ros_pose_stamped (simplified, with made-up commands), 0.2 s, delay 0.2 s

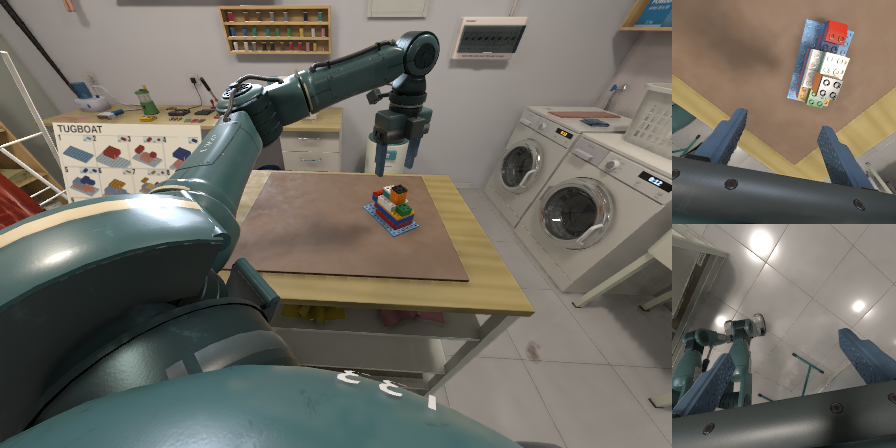R 301 -413 229, 0 0 -100, 0 -100 0, 110. L 526 302 219, 0 -1 -100, 95 -31 0, 75. Base. Head 45 41. Camera 89 59 462, 53 53 -66, 71 -71 0
right_pose: {position: {x: 0.3015, y: -0.4133, z: 0.2293}, orientation: {x: -1.000, y: 0.000, z: 0.000, w: 0.000}}
right_gripper: {position: 0.1100}
left_pose: {position: {x: 0.5261, y: 0.3023, z: 0.2194}, orientation: {x: 0.808, y: 0.589, z: -0.003, w: 0.002}}
left_gripper: {position: 0.0753}
base: {forward: 0.0000, left: 0.0000, turn_left: 0.000}
head: {pan: 0.784, tilt: 0.719}

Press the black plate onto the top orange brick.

finished: true
